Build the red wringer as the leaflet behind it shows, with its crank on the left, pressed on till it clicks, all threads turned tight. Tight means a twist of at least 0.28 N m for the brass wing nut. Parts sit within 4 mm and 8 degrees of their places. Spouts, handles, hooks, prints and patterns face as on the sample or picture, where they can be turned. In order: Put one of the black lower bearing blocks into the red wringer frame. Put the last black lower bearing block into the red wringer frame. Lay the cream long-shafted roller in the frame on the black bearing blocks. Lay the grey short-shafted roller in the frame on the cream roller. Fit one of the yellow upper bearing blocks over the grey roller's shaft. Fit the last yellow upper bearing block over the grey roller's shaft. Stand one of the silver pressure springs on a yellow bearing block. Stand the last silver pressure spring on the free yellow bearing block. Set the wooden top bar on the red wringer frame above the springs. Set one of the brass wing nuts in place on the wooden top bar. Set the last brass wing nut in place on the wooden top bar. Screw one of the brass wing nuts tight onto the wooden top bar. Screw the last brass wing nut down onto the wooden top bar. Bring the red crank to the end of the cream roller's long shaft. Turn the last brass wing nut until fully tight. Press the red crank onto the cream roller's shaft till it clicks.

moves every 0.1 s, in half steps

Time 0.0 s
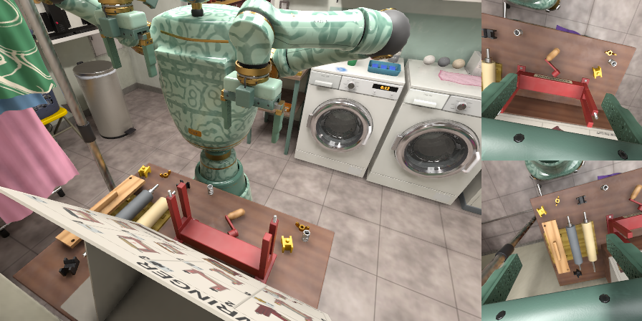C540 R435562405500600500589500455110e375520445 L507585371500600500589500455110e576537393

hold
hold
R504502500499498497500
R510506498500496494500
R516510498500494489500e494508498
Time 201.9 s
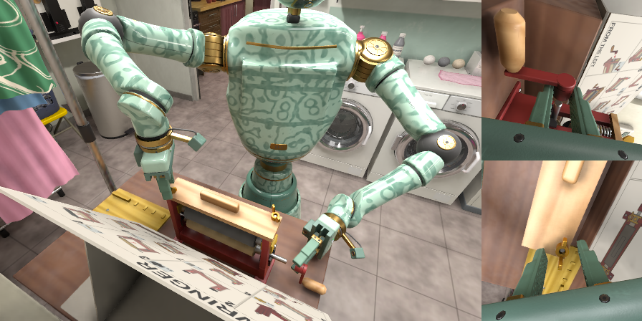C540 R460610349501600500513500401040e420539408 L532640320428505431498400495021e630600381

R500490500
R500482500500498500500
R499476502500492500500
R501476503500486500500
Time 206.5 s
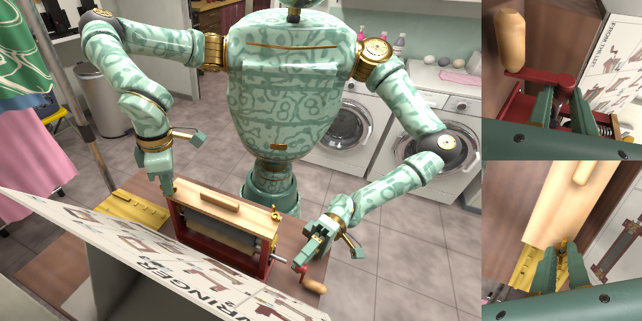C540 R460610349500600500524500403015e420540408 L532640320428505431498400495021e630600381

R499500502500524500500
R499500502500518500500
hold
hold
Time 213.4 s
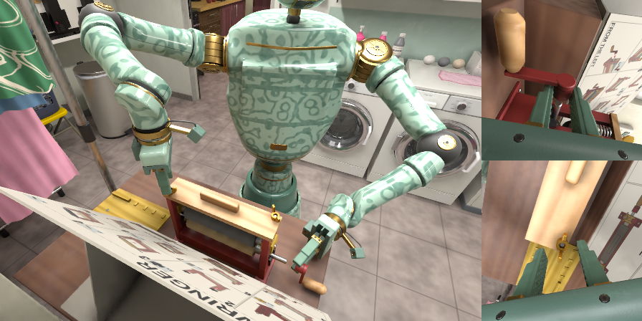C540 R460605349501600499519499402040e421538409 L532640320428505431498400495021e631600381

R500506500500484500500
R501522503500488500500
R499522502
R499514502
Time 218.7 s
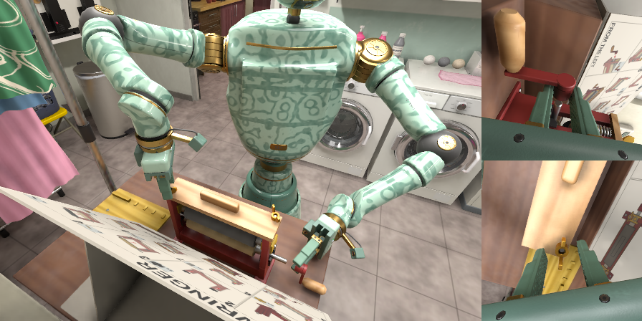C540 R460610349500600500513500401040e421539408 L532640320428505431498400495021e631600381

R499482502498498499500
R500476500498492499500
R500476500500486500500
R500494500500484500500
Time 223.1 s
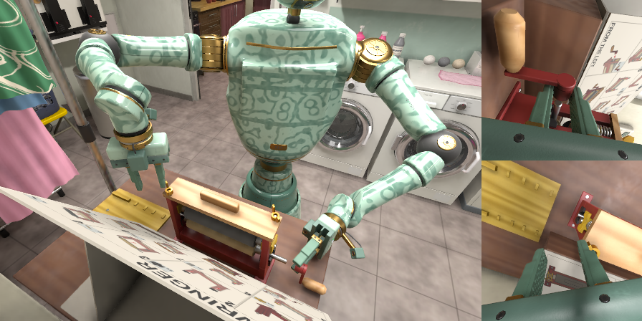C540 R450609351500600500596500527041e413552413 L532640320428505431498400495021e631600381

R514500497500410500500
R522498494498410499500
R530500491500410500500
R535498489500410500500
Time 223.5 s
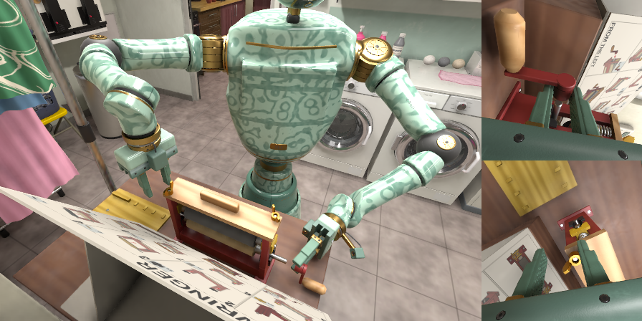C540 R456609349500600500556500583040e414554410 L532640320428505431498400495021e630600381

R540498488500410500500
R538500492500418500500
R526500496498450499500
R509498499498484499500
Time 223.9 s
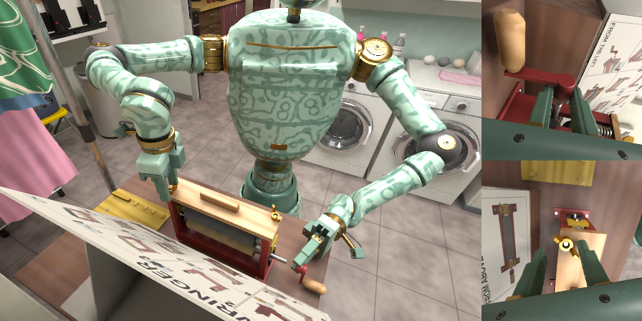C540 R462609347500600499512501599041e418557405 L532640320428505431498400495021e630600381

hold
hold
R496502505500482500500
R494506508500464500500
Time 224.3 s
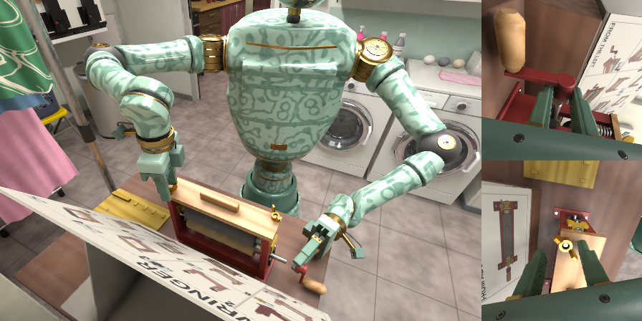C540 R461609348500600499502501600041e417558406 L533640320428505431498400495021e630600381

R494506510500464500500
R494504508500472500500
R498502506500484500500
R501500503500496500460
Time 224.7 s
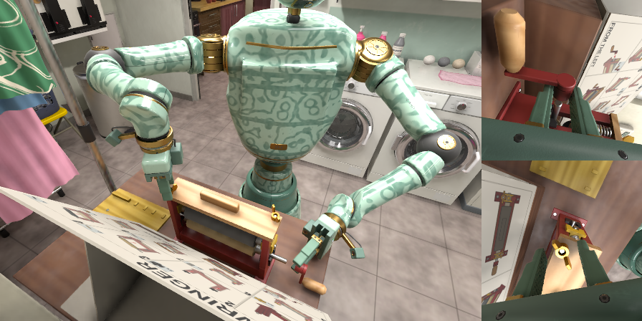C540 R461610349500600499484501599039e416560407 L532640320428505431498400495021e630600381

hold
R500500500500500500500
R500500500
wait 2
R500500500500504500500
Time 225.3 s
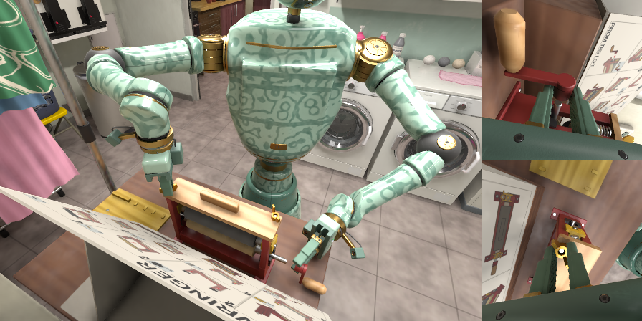C540 R461610349500600500484500599015e416560407 L532640320428505431498400495021e630600381

R500500500500524500500
R500500500500550500500
R500500500500578500500
R500500500500598500500
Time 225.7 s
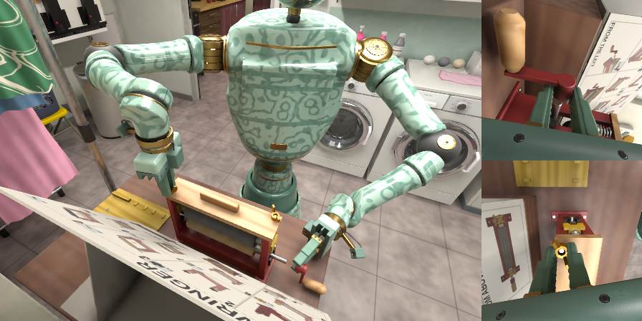C540 R461610349500600500530500595015e416558407 L532640320428505431498400495021e630600381

R500500500500604500500
R500500500500602500500
R500500500500586500500
R500500500500566500500
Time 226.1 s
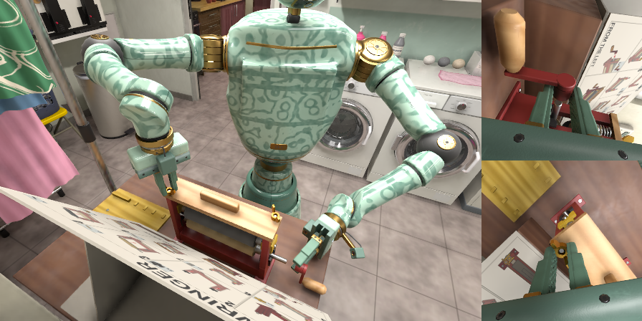C540 R461610349500600499583500556015e417554407 L532640320428505431498400495021e630600381

R500500500500538500500
R500500500500516500500
hold
hold
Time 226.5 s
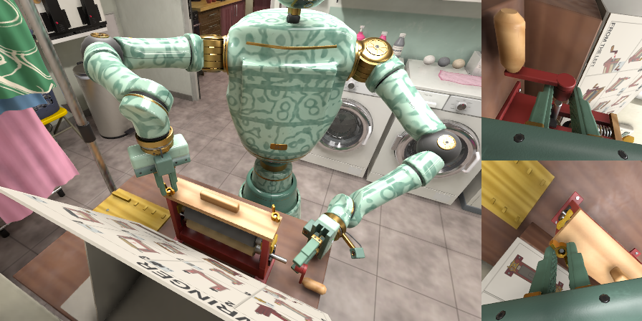C540 R461610349500600499588500547015e417553407 L532640320428505431498400495021e630600381

R499500502500516500500
R499500502500524500500
R499500502500520500500
hold
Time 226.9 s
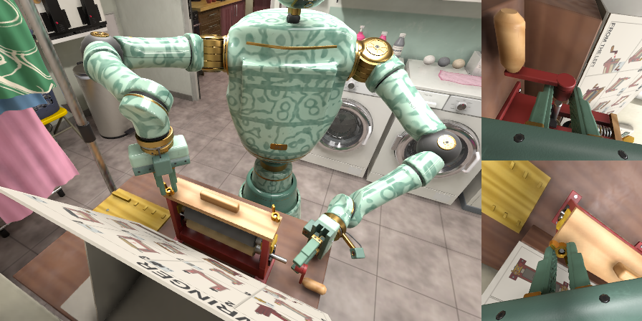C540 R461610349500600499593500538015e417552407 L532640320428505431498400495021e630600381

hold
R500500500500516500500
R500500500500526500500
R500500500500520500500
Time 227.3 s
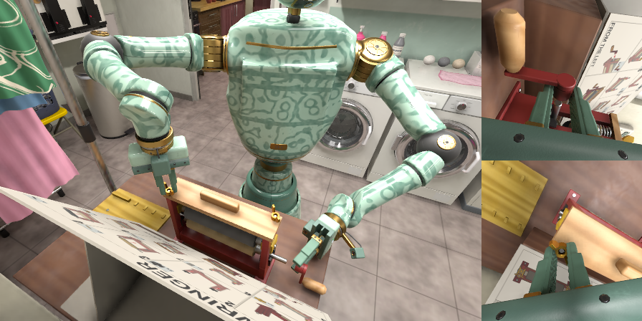C540 R461610349500600499595500530015e417552407 L532640320428505431498400495021e630600381

hold
hold
hold
hold
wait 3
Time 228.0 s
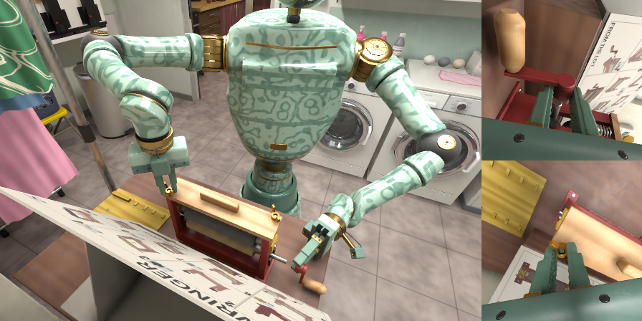C540 R461610349500600499596500528015e417551407 L532640320428505431498400495021e630600381

R500502500500504500521
hold
R500500500
hold
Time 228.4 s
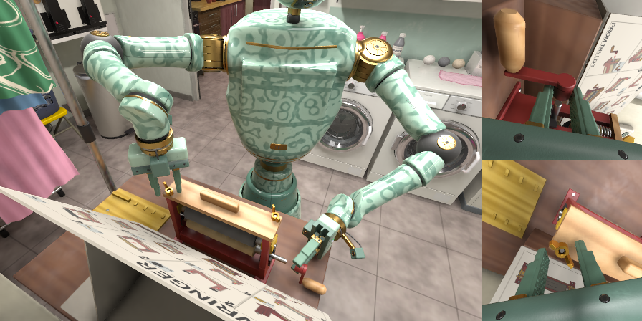C540 R460611349500600500596500526036e417552407 L532640320428505431498400495021e630600381

R501490503 L492498503
R501478503 L479498509497498501500
R500454500 L473498513
R500424500e508456508 L475500513500498500500
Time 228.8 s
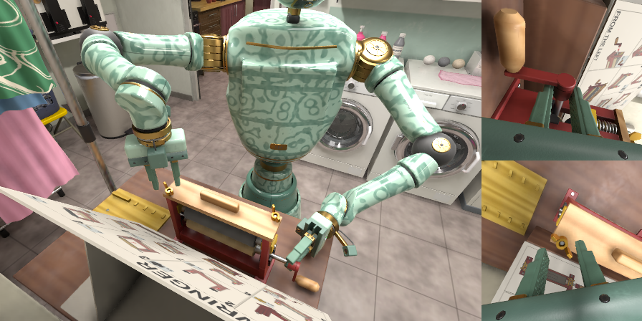C540 R460603349500600499597500526036e417549408 L528640321429504430498400496021e628602381

R501410503 L483498510
R501410503
R500424500
R500450500
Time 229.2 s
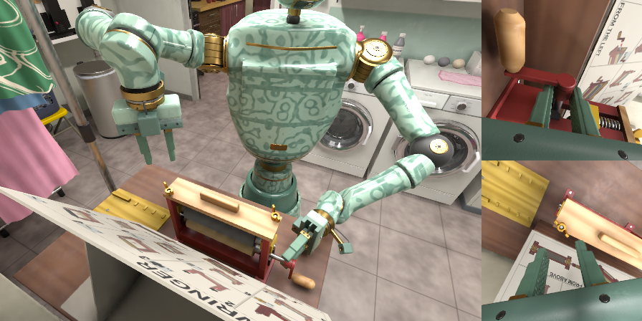C540 R461586349500600499597500526036e420539409 L526640322429504430498400495021e627603381

R500472500
hold
hold
hold
L495498502
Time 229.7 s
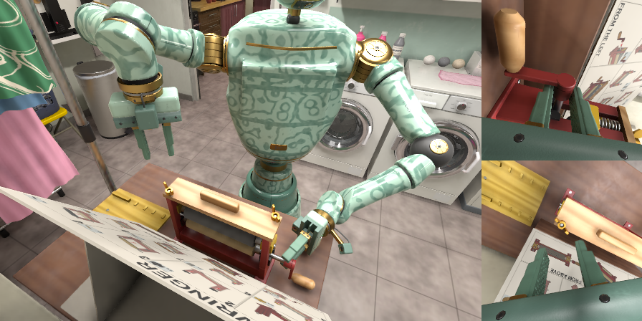C540 R461583349500600499597500526036e421537409 L527640322429504430498400495021e627603381

L490498504
L485498509
L481498509
L481500509500502500500
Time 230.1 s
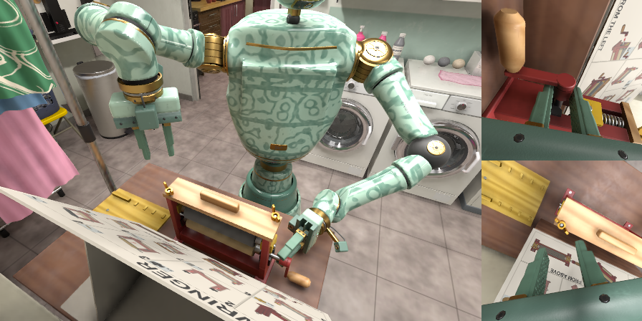C540 R461583349500600499597500526036e421537409 L524640323429505430498400495021e625604380

L482500512500506500500
L476500516
L473498517500508500500e485496494
L473498517
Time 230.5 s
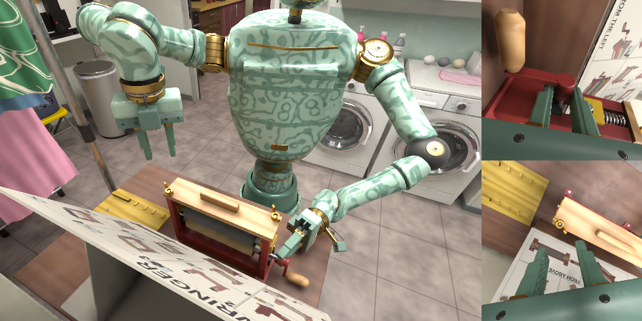C540 R462583348500600500596500526036e421537409 L523640324429504430499400495021e624604380

L473498517
hold
hold
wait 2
R491500507
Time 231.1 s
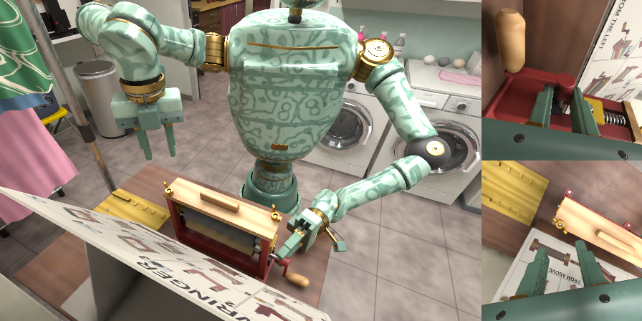C540 R461583349500600500597500526036e421537409 L523640324429504430499400496021e624604380

R488498508
R488498508
R491500505
hold
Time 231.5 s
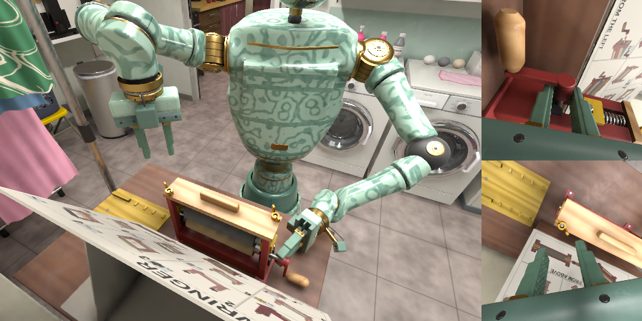C540 R460583349500600500597500526036e420537410 L523640324429504430499400496021e624604380

hold
L475498513500506500500
L483498510500504500500
L491498507500502500500
L497498501500500500500
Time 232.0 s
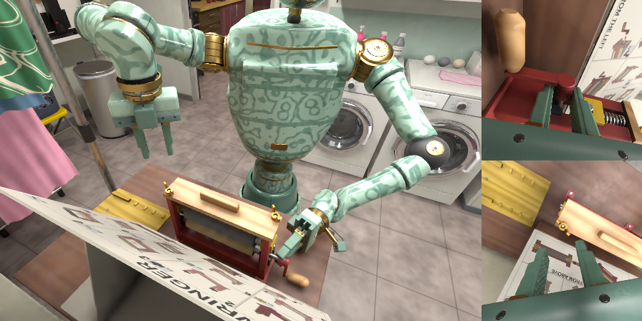C540 R460583349500600500597500526036e420537410 L523640324429504430499400496021e624604380

L501498498
L503498497500498500500
hold
hold
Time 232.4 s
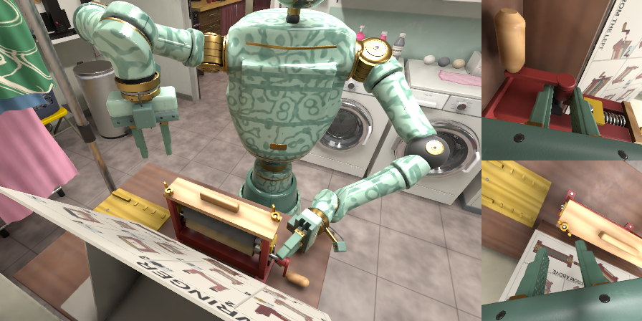C540 R459583350500600499597500526036e420537410 L523640324429504430499400495021e624604380

hold
hold
R502498501
R505498498
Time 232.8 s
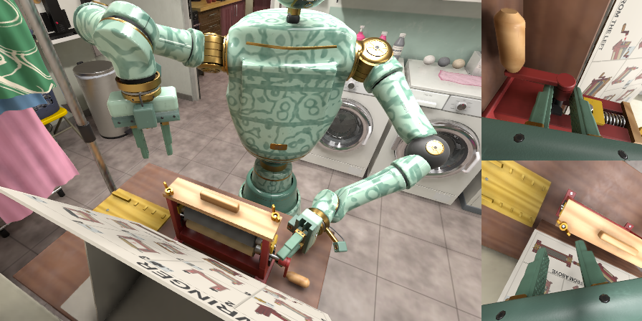C540 R460583350500600499597500526036e420537410 L524640323429504430499400495021e625604380

R510498498
hold
R504500500
hold
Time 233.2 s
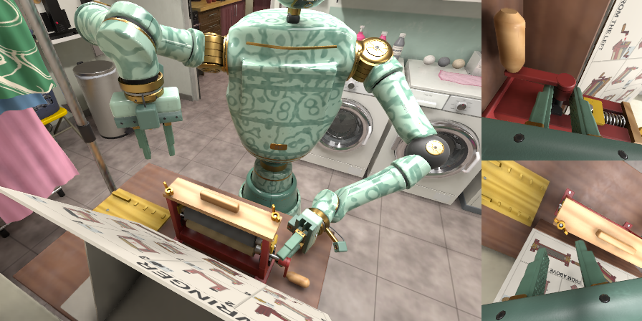C540 R461583349500600499597500526036e421537409 L524640323429504430499400495021e625604380

hold
hold
L503498499
L500498500500498500511
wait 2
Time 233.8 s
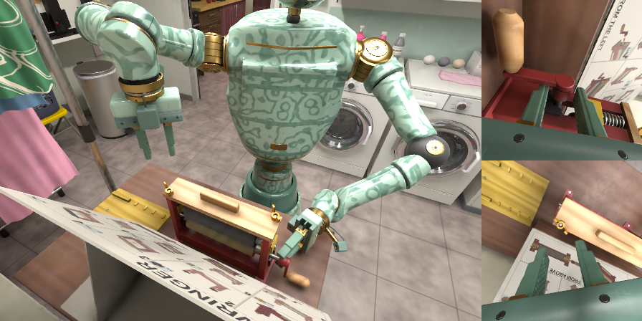C540 R461583349500600499597500526036e421537409 L524639323430504429499400495032e625604380

hold
L501500503
L509500510
L519496521
L531488541
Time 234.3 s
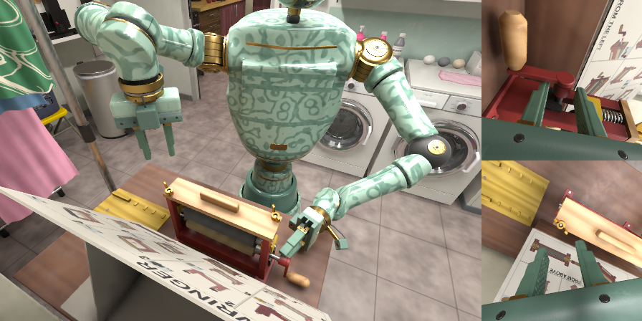C540 R461583349500600500597500526036e421537409 L526639325430504429499400495032e627604381

L540476556e551486519
L538458566e555478519
R499498502 L532444570e554476521
L521442563e542478518
